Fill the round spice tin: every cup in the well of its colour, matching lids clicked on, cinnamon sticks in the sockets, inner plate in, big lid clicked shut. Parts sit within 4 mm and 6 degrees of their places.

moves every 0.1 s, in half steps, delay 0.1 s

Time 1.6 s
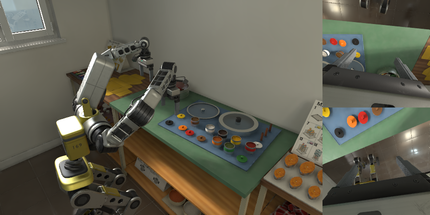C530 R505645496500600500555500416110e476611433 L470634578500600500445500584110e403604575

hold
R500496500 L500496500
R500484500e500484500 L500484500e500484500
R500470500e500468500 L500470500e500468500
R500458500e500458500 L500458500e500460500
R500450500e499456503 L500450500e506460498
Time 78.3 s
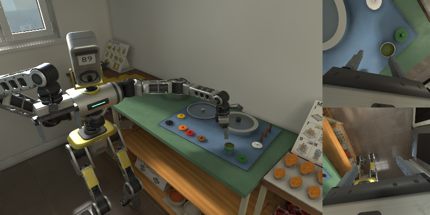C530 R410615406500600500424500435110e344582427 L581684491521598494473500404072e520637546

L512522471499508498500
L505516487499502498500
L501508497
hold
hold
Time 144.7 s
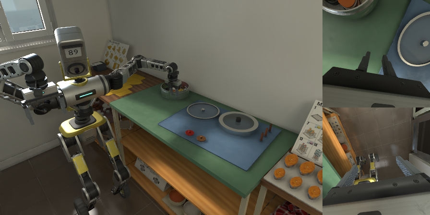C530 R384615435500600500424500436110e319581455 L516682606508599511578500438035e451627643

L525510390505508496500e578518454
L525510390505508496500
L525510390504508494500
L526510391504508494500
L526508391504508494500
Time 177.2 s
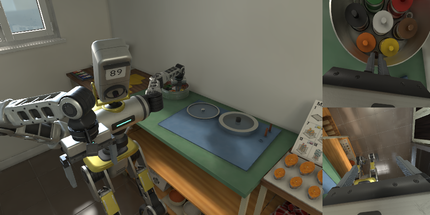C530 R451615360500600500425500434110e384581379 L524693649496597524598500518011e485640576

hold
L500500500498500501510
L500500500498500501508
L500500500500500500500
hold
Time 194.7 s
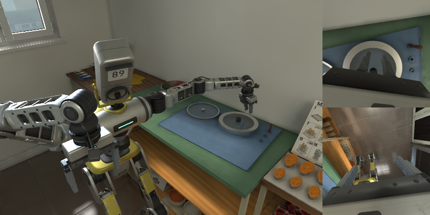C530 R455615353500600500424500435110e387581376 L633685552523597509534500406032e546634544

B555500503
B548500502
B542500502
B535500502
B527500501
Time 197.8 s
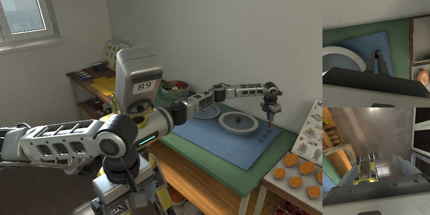C530 R479615328500600500425500434110e412581347 L653685528523597509534500406010e569634518

L427454559500512500500
L419470566498514501500e426510555
L416480568499514503500e428512550
L416488568501514502500e427512544
L416492568500514500500e423510539
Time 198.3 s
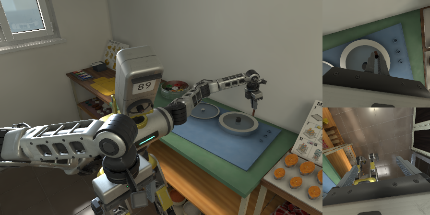C530 R479615328500600500425500434110e412581347 L632673546524597506522500402010e551636534

L414494569498516501500e424510532
L414494569500516500500e431508527
L416494568500514500500e435508521
L416492568500514500500e437506516
L415494571501514502500e445498513
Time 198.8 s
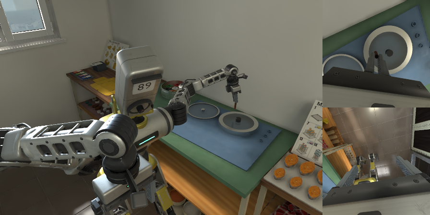C530 R479615328500600500425500434110e412581347 L611672562525597502509500400010e531639542

L415494571501514502500e445496508
L416494568500514500500e453498507
L416492568500514500500e461494506
L414494569500514500500e465490504
L415494571500514500500e473486503
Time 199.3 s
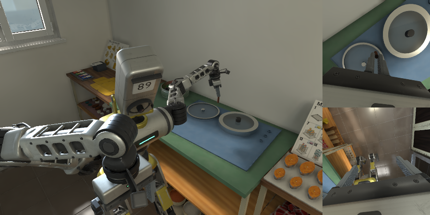C530 R479615328500600500425500434110e412581347 L585669583524597499494500400010e516638544

L414494569501516502500
L416492568501516502500
L419496566500514500500
L427504559500512500500
L445512545503510501500
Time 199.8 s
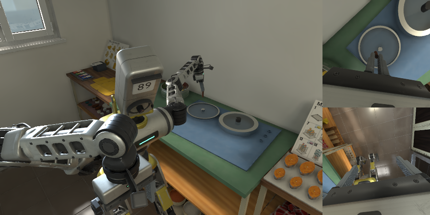C530 R479615328500600500425500434110e412581347 L562668601524597495481499402010e513632544

L465518530503506501500
L484518513
L495512504
L501506502
hold
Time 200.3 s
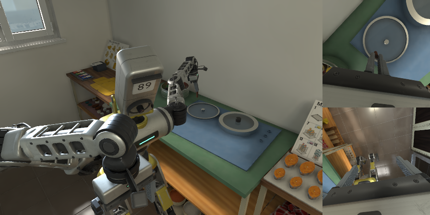C530 R479615328500600500425500434110e412581347 L556672607524597495477500403010e515631544

hold
hold
B497500500
B491500500
B481500499
B471500498
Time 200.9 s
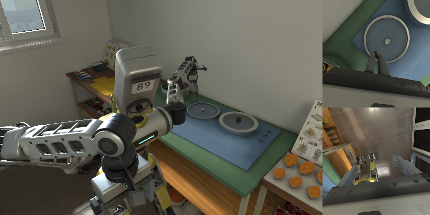C530 R477615330500600500425500434110e411581348 L554672609523597495477500403010e514631545

B461500498
B453500498
B447500497
B441500497
B436500497
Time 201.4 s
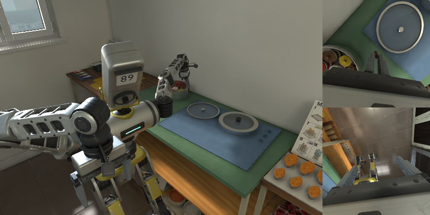C530 R460615348500600500424500435110e396581365 L540672626524597495476500403010e501631561

B433500497
B432501496
B432501496
B434500497
B437500497
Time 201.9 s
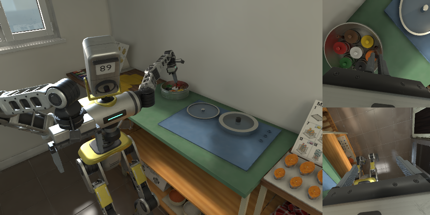C530 R437615373500600500424500436110e371581393 L520672650524597494475500403010e479631588

B441500497
B446500497
B453500498
B462500498
B471500498
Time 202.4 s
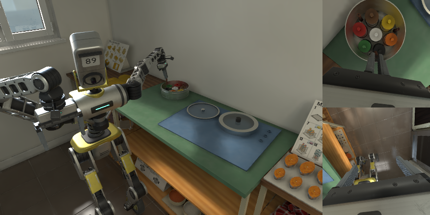C530 R414615398500600500423500436110e350581418 L501672674524597494474500403010e460631611

B480500499
B490500500
hold
hold
hold
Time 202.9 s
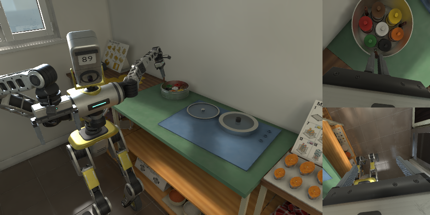C530 R410615403500600500423500437110e344581425 L497672679523597494474500403010e454631618

hold
hold
hold
L499514498
L500534496
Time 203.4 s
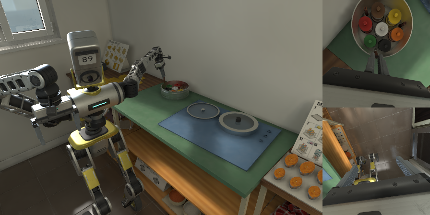C530 R410615403500600500423500437110e344581425 L497672679523597494474500403010e454631618

L501556497
L501570497
L499564498
L498550501
L500534500
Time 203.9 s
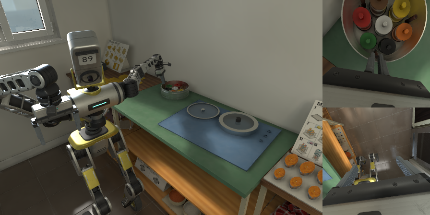C530 R410615403500600500423500437110e344581425 L497686679523597494474500403010e451640618

L502526499
L500520500
L500518500
L500510500
hold
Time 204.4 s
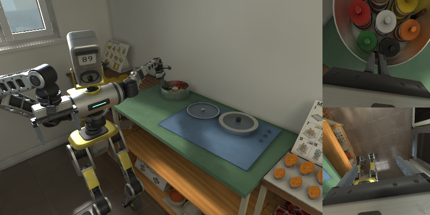C530 R410615403500600500423500437110e344581425 L497693679523597494474500403010e451644618

hold
L500500500500500500510
L500500500500500500508
hold
hold
L502492499
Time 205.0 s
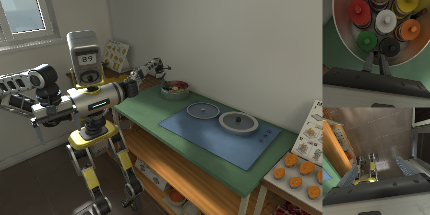C530 R410615403500600500423500437110e344581425 L497694679524597494474500403018e451644618

L506476498
L522462484500496500500
L549454462501492502500
L569462443499488503500
L580478432499484503500e506514500
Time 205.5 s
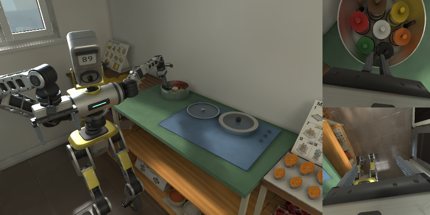C530 R410615403500600500423500437110e344581425 L500688676524597495476500403018e449642618

L583494428501484502500
L583500424500484500500
L580504421498484501530
L577506420499484503500
L575508416501482502500e534516494
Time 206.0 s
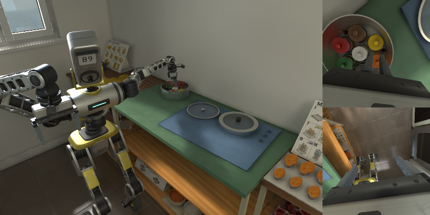C530 R410615403500600500423500437110e344581425 L522684657522597498490500401018e452645618

L572508413501482502500
L569506412498484501500
L567506411498484501500
L563508408499484503500e549504488
L560508405499484503500e550506485
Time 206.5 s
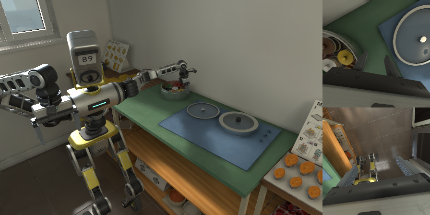C530 R410615403500600500423500437110e344581425 L543686631520598502507500400048e463647616

L557506404498484501500e554500484
L555506403501484502500e555494481
L553508404501484502500e558492478
L547512406498484501500e557492476
L536518422498488501500e547492478
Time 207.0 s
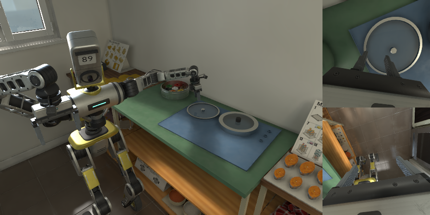C530 R410615403500600500423500437110e344581425 L559688605518598505522501402048e478646611

L524524444498492501500e534492483
L513522469e518498490
L506516489500498500500
L501508497
hold
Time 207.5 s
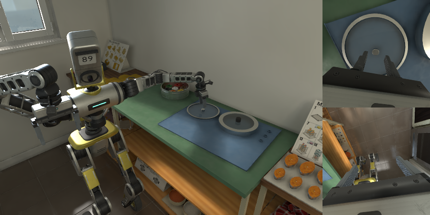C530 R410615403500600500423500437110e344581425 L565693592516599505529500404048e486645607

hold
hold
L502512504
L502526506
L500538504
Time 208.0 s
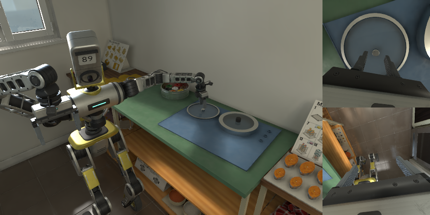C530 R410615403500600500423500437110e344581425 L565696592516598505529500404048e486645607

L500540500
L500532500
L500520500
L500510500
hold
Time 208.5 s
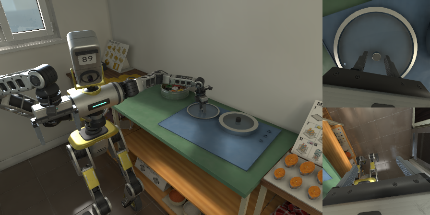C530 R410615403500600500423500437110e344581425 L565703593516598505529500404048e486645607

hold
L500498500500500500462
hold
hold
hold
L500498500
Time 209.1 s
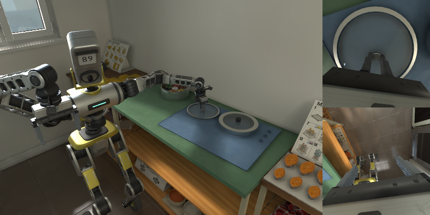C530 R410615403500600500423500437110e344581425 L565704593517598505529500404023e486645607

L498486501e498506501
L498468505e494506502
L489444520e486500508
L477428538e476496515
L465434560e462504518
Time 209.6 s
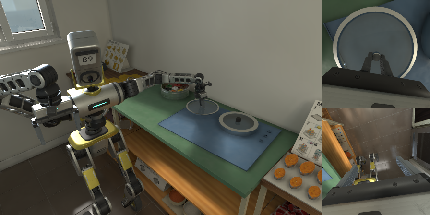C530 R410615403500600500423500437110e344581425 L563695596517598505529500404023e485646608

L456450575
L451464584
L448474589500500500500
L447482592e451504516
L446488592e453506513
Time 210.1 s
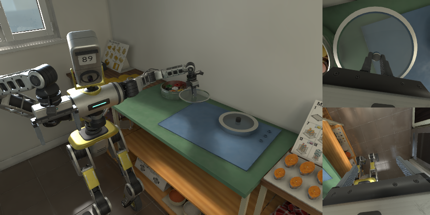C530 R410615403500600500423500437110e344581425 L551684617517598505529500404023e472646614

L447490590e459502511
L447490590
L447490592
L446490592
L446490592e480492504
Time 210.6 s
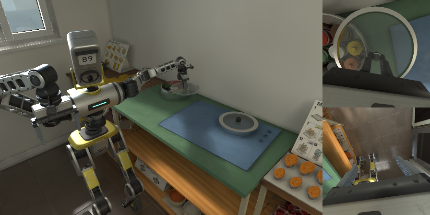C530 R410615403500600500423500437110e344581425 L536681642517598505529500404023e462645617

L447490590
L450494586
L452496583
L461500568
L472506551
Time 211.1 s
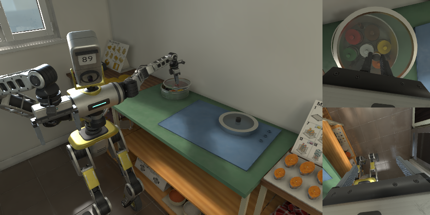C530 R410615403500600500423500437110e344581425 L523679664517598504529499404023e459640617

L484512529
L493516514
L498512505
L500506500
hold
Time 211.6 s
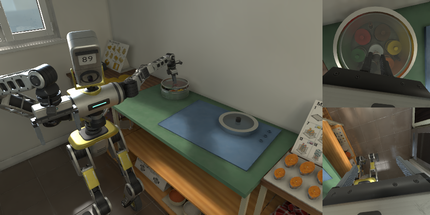C530 R410615403500600500423500437110e344581425 L519682672517598505529500404023e460640617

L500500500
hold
hold
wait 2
L501498497
hold
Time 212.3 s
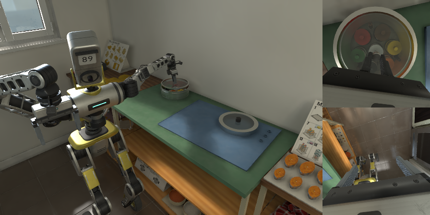C530 R410615403500600500423500437110e344581425 L519683671517598505529500404023e460640617

hold
hold
L500510500
L497518499
L497522499
L500520500
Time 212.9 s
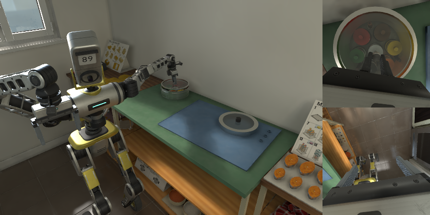C530 R410615403500600500423500437110e344581425 L519684671517598505529500404023e460641617

L500516500
L500512500
L500508500
L500502500
hold
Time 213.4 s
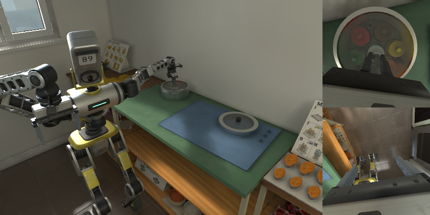C530 R410615403500600500423500437110e344581425 L519689671517598505529500404023e460643617

hold
L500502500500500500513
hold
hold
hold
L500490500
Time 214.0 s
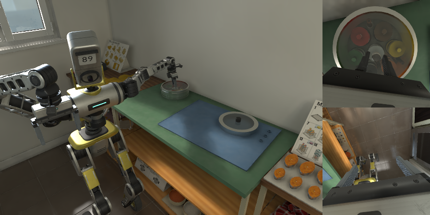C530 R410615403500600500423500437110e344581425 L519689671517598505529500404036e460643617

L500472500
L506450493e504484500
L514426481
L530432459499502498500
L552462433500506496500
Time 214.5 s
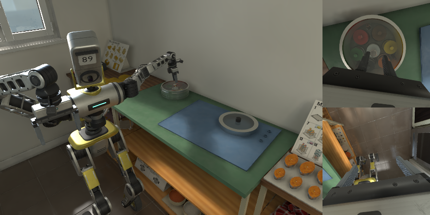C530 R410615403500600500423500437110e344581425 L520679669517598505529500404036e460639617

L566490416502506495500
L570504408502506495500
L570506408500506494500e517522495
L570506408500506494500e527522493
L570506408500506494500e531518491
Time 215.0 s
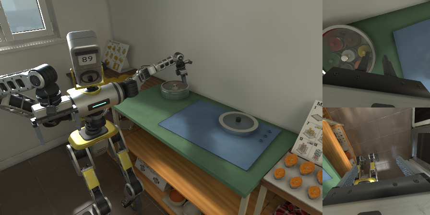C530 R410615403500600500423500437110e344581425 L539674645522597506523500403036e461641617

L570506408501506493500
L570504410501506493520
L570506410500506496500
L570506408500506496500e555500481
L568506409500506494500e552506478
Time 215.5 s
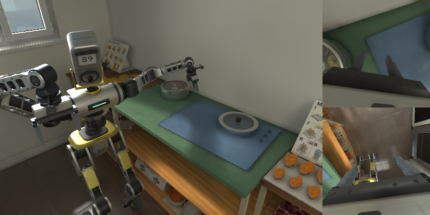C530 R410615403500600500423500437110e344581425 L556676623527596505519500402056e472643614

L569504410500506494500e555500475
L569506410501506493500
L570506408501506493500
L570504408500506494500
L570504408500506494500
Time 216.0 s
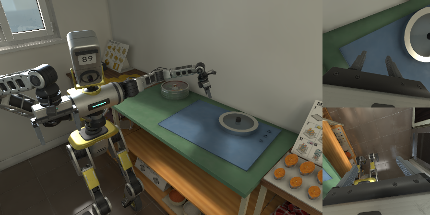C530 R410615403500600500423500437110e344581425 L577678595533594504513500401056e487641607

L570506408501506493500
L570506410501508493500
L569504410500508494500
L568504409500506494500
L570504408500506494500
